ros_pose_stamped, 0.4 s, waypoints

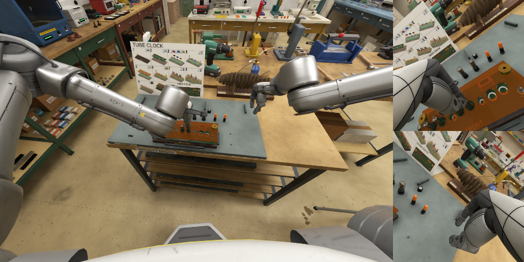R 566 -281 167, 0 0 -100, 100 -1 0, 10, tips 15 32 134, 17 70 135, 7 47 80, -11 43 71. L 546 1 113, 1 -1 -100, -99 15 -1, 0, tips 17 -43 134, 18 -54 135, 7 -48 74, -11 -44 65. Base. Head -4 50. Camera 128 -6 556, 64 -5 -76, -7 -100 0
right_pose: {position: {x: 0.5659, y: -0.2809, z: 0.1671}, orientation: {x: -0.710, y: -0.704, z: -0.001, w: 0.002}}
right_gripper: {position: 0.0104}
right_thumb: {thumb_x: 0.0154, thumb_y: 0.0316, thumb_z: 0.1341}
right_index: {index_x: 0.0166, index_y: 0.0698, index_z: 0.1351}
right_middle: {middle_x: 0.0065, middle_y: 0.0466, middle_z: 0.0801}
right_ring: {ring_x: -0.0108, ring_y: 0.0432, ring_z: 0.0710}
left_pose: {position: {x: 0.5464, y: 0.0013, z: 0.1133}, orientation: {x: -0.651, y: 0.759, z: -0.008, w: 0.001}}
left_gripper: {position: 0.0000}
left_thumb: {thumb_x: 0.0173, thumb_y: -0.0429, thumb_z: 0.1342}
left_index: {index_x: 0.0183, index_y: -0.0543, index_z: 0.1353}
left_middle: {middle_x: 0.0068, middle_y: -0.0475, middle_z: 0.0737}
left_ring: {ring_x: -0.0112, ring_y: -0.0443, ring_z: 0.0652}
base: {forward: 0.0000, left: 0.0000, turn_left: 0.000}
head: {pan: -0.071, tilt: 0.868}

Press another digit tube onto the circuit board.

right_pose: {position: {x: 0.5672, y: -0.2815, z: 0.1671}, orientation: {x: -0.710, y: -0.704, z: 0.000, w: 0.003}}
right_gripper: {position: 0.0107}
right_thumb: {thumb_x: 0.0152, thumb_y: 0.0313, thumb_z: 0.1342}
right_index: {index_x: 0.0163, index_y: 0.0702, index_z: 0.1352}
right_middle: {middle_x: 0.0064, middle_y: 0.0466, middle_z: 0.0804}
right_ring: {ring_x: -0.0112, ring_y: 0.0432, ring_z: 0.0712}
left_pose: {position: {x: 0.5454, y: 0.0020, z: 0.1216}, orientation: {x: -0.651, y: 0.759, z: -0.003, w: -0.001}}
left_thumb: {thumb_x: 0.0183, thumb_y: -0.0544, thumb_z: 0.1307}
left_index: {index_x: 0.0203, index_y: -0.0419, index_z: 0.1308}
left_middle: {middle_x: 0.0066, middle_y: -0.0476, middle_z: 0.0737}
left_ring: {ring_x: -0.0112, ring_y: -0.0444, ring_z: 0.0652}
base: {forward: 0.0000, left: -0.0001, turn_left: 0.000}
